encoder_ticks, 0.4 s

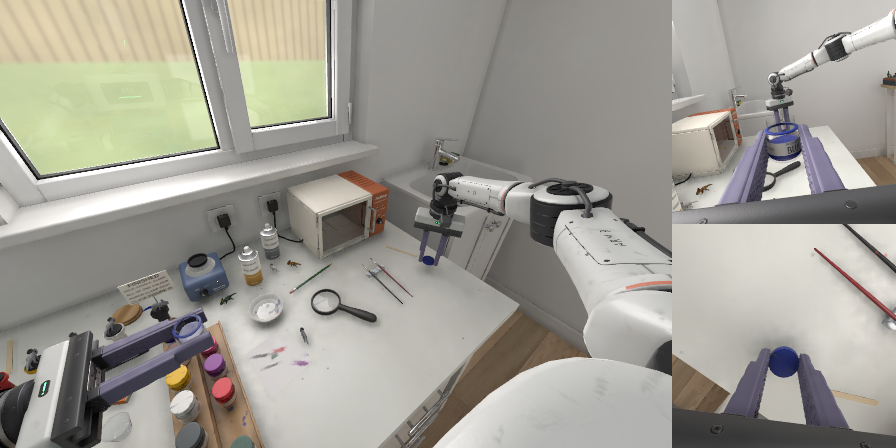R joints 79 63 -99 43 -79 74 -142, 462 -635 44, -1 0 -100, 86 51 0, 35. L joints 34 41 -45 102 -45 48 -79, 430 -11 252, 0 -100 0, -100 0 0, 36. Torso joints 332. Base. Head -35 34. Camera 143 -51 580, 68 -47 -56, -57 -82 0
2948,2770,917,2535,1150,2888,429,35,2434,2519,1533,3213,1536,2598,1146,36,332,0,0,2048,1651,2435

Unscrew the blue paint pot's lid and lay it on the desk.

2898,2745,923,2500,1170,2846,414,25,2434,2518,1534,3212,1536,2599,1145,0,333,0,0,2048,1651,2435
